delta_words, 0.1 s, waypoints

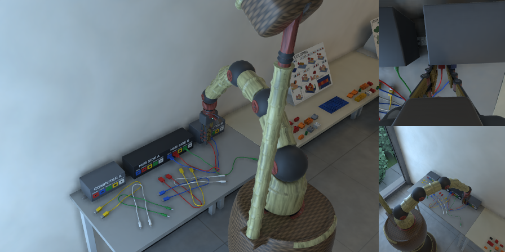R 131 1372 1688, 0 100 1, 76 0 65, 26. Base. Camera 1423, 2 61 79, 100 -3 0

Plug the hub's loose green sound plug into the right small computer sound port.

R right 2 up 24 away 1 cw 1 B500500500
